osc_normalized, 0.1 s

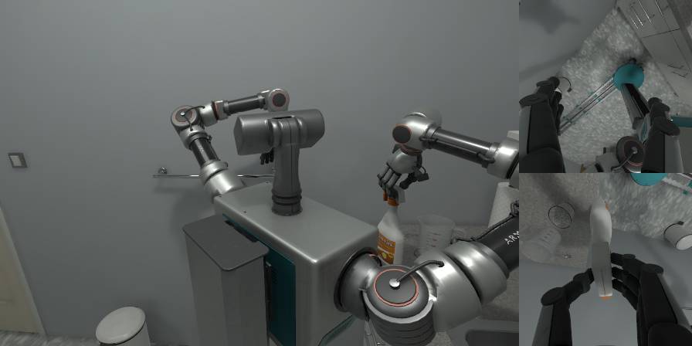R 491 2 362, 14 32 -94, -91 41 0, 18, tips 0 -22 144, 23 14 146, 0 14 146, -23 14 147. L 324 360 401, 0 0 -100, 0 -100 0, 126, tips 0 76 145, 23 -74 147, 0 -74 147, -23 -74 147. Base. Camera -337 -454 722, 54 78 -32, 81 -59 -4

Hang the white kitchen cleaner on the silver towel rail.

[0.010, 0.068, 0.000, -0.001, 0.002, -0.197, 0.95, 0.000, 0.000, 0.000, 0.000, 0.000, 0.000, 0.000, 0.000, 0.000, 0.000, 0.000, 0.000, 0.000, 0.000, 0.000, 0.000, 0.000, 0.000, -1.00, 0.000, 0.000, 0.000, 0.000, 0.000, 0.000, 0.000, 0.000, 0.000, 0.000, 0.000, 0.000, 0.000, 0.000, 0.000]
